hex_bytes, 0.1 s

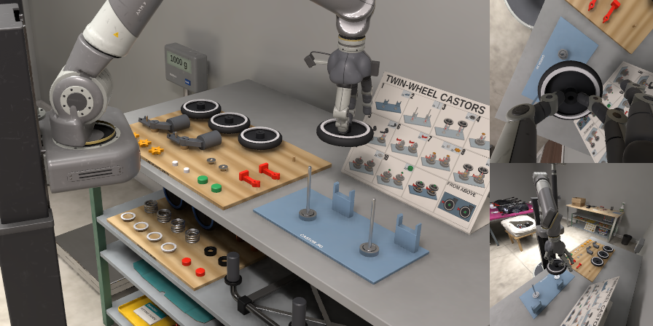R 235 645 1522, 0 100 3, 35 -3 94, 21, tips 0 -24 176, 30 96 175, 0 20 178, -30 96 176. Base. Camera 907, 0 44 90, 100 0 0

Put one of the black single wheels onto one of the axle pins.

74A71884B800800800F54800800800800800800800800800800800800800800800
